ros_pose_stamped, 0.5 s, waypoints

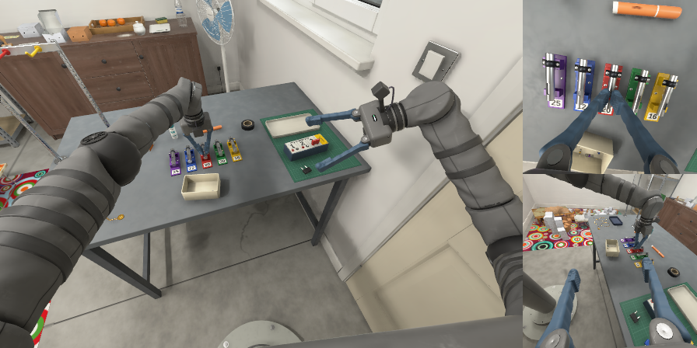R 507 -188 258, 14 88 -46, 96 -1 28, 124. L 748 155 44, 12 2 -99, 22 -98 1, 3. Camera 97 -8 624, 65 -7 -75, -10 -100 0
right_pose: {position: {x: 0.5067, y: -0.1881, z: 0.2575}, orientation: {x: -0.553, y: -0.650, z: -0.445, w: 0.273}}
right_gripper: {position: 0.1240}
left_pose: {position: {x: 0.7483, y: 0.1550, z: 0.0445}, orientation: {x: -0.992, y: -0.110, z: -0.060, w: 0.003}}
left_gripper: {position: 0.0027}

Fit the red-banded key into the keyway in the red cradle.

left_pose: {position: {x: 0.7483, y: 0.1551, z: 0.0424}, orientation: {x: -0.992, y: -0.110, z: -0.059, w: 0.004}}
left_gripper: {position: 0.0087}
